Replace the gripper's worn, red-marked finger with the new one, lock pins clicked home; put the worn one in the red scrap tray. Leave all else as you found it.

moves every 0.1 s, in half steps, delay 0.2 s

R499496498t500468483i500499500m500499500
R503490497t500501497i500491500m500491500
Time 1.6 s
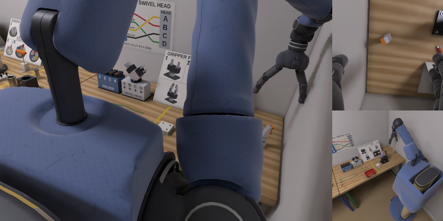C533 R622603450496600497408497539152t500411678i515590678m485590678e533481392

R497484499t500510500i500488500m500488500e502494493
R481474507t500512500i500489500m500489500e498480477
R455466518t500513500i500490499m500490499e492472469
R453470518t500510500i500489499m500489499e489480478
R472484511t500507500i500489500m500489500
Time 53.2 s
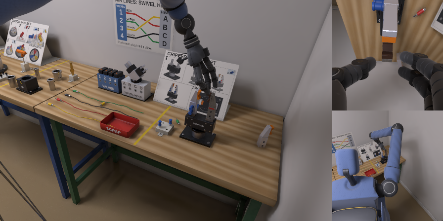C533 R551602453545587479542500591040t500468677i515530678m485531678e493478376

R509546494501500498500e513534510
R508546496e512532511
R507544498
R506536495
R506532495
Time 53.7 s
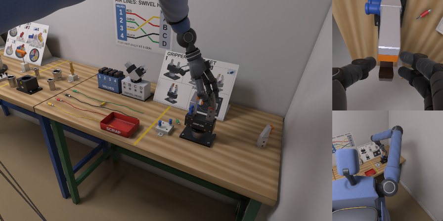C533 R554615452545587479542500591040t500468677i515530678m485531678e496485378

R504526498
R501520498
R501512498
R498506499
R497502500
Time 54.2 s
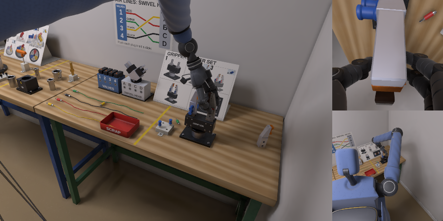C533 R556623451545587479542499591040t500468677i515530678m485531678e499491378

R497498500
hold
hold
Rt500505500i500495500m500495500
Rt500506500i500494500m500494500
Rt500506500i500494500
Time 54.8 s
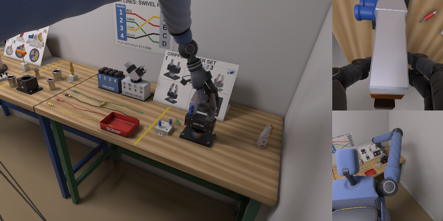C533 R556624451546587479542499591040t500468677i515530678m485531678e499492378

Rt500506500i500494500m500494500
Rt500501500i500494500m500494500
Ri500494500m500494500
Ri500494500m500494500
Ri500499499m500498499
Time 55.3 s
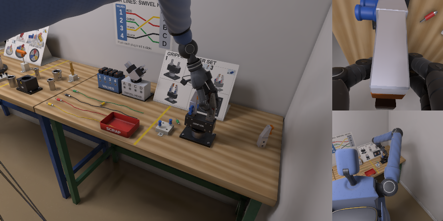C533 R556624451546587479542499591025t500474677i515522679m485522678e499492378

Rt500510497i500495498m500495498
Rt500517494i500490496m500490496
Rt500522491i500485494m500486494
R497494500m500485494
R497490500t500520492i500484494
R497482500
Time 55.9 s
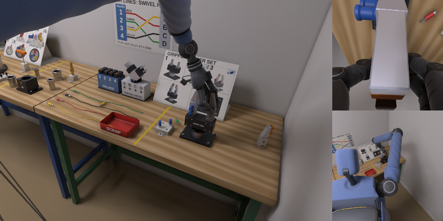C533 R556624451546587479542499591021t500476676i515519678m485519678e499492378

R494474501e494490505
R494462501
R497454500
R497450500500502500500
R496454499
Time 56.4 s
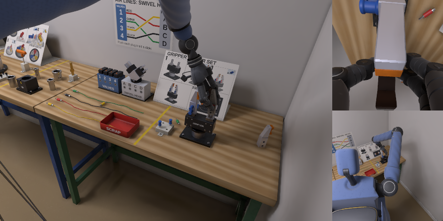C533 R556618451546587480542499591021t500476676i515519678m485519678e498489378

R497464500
R497474500
hold
R496494502
hold
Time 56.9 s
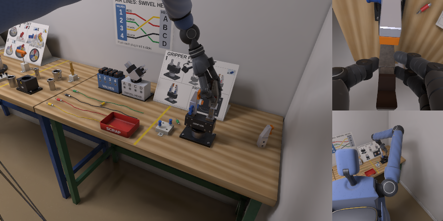C533 R556609451546587479543499590021t500476676i515519678m485519678e496484375

hold
R489466502500492500500e493480492
R482436501500484500500
R466414502500474500500
R450414503500468500500
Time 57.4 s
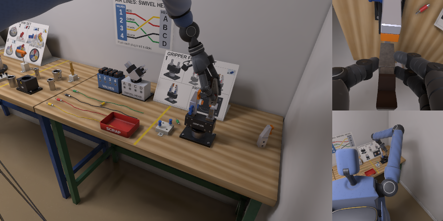C533 R556606451546587481539499592021t500476676i515519678m485519678e496482374

R432426507500466500500e483446452
R419446511500464500500e483454460
R406468514499464502500e488466466
R399486514499466502500e493478470
R396500514499466502500e497486478
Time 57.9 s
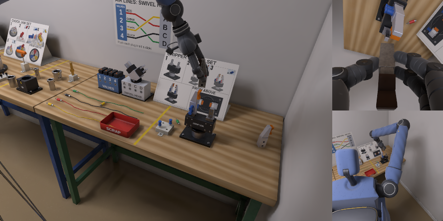C533 R539587453550586496510499600021t500476676i515519678m485519678e491466361

R395512513500464503500e504502481
R396520514500464503500e525532476
R398528513502464501500e530542483
R402536514502464501500e520530493
R402538514499464502500
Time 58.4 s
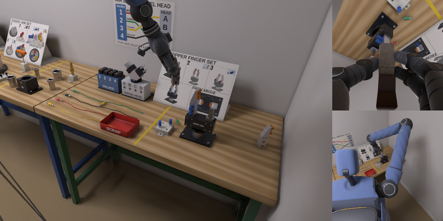C533 R512590457549587512477499597021t500476676i515519678m485519678e491463355

R402544514499464502500
R405546513500464503500
R408552513500464503500e517534510
R412554511502464501500e515534516
R413558512502464501500
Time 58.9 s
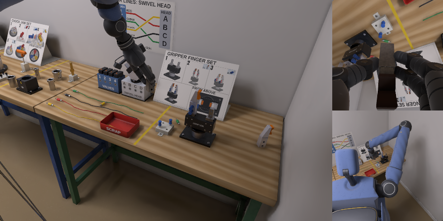C533 R487602461541587527446499584021t500476676i515519678m485519678e494469357

R416560512500464503500
R420568510500464503500
R427572510502464501500e528568516
R437578507502466501500e529576512
R450580507502468501500e532586504
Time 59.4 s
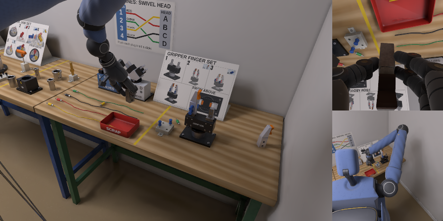C533 R465620464530587539421499562021t500476676i515519678m485519678e498480365

R466576505502476501500e532582494
R480564503502484501500
R490544500
R496524499500498500500
hold
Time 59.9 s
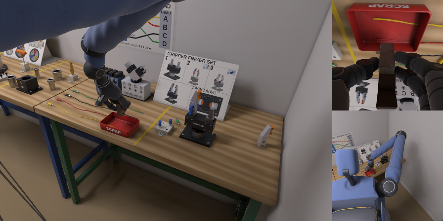C533 R455640466520587545410498543021t500476676i515519678m485519678e504499369

R497500500
hold
hold
hold
R497504500
R497514500
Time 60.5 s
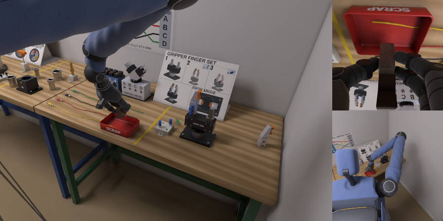C533 R455642466520587545410498543021t500476676i515519678m485519678e505502369

R497530500t500519493
R497540500e520564487
R499540502502500501500e524580475
R500534500e519566474
R496524499
